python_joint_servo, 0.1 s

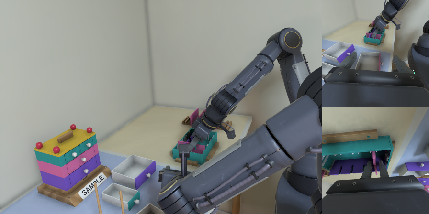R joints -17 23 14 114 -66 43 78, 484 -91 50, 53 -5 -85, 10 100 0, 21. L joints 17 15 -8 109 53 76 47, 420 176 118, 18 -92 -35, -98 -17 -8, 110. Torso joints 351. Base. Camera 256 736 530, 36 -87 -34, -93 -37 -6
right.servo_j([-0.291, 0.400, 0.238, 1.989, -1.146, 0.756, 1.365])
right.gripper.move(0.021)
left.servo_j([0.289, 0.263, -0.134, 1.907, 0.919, 1.330, 0.816])
left.gripper.move(0.110)
torso.move(0.351)
base.move(0.000, 0.000, 0.000)

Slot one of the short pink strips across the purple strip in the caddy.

right.servo_j([-0.290, 0.391, 0.244, 1.985, -1.132, 0.762, 1.351])
right.gripper.move(0.023)
left.servo_j([0.289, 0.262, -0.134, 1.908, 0.919, 1.330, 0.816])
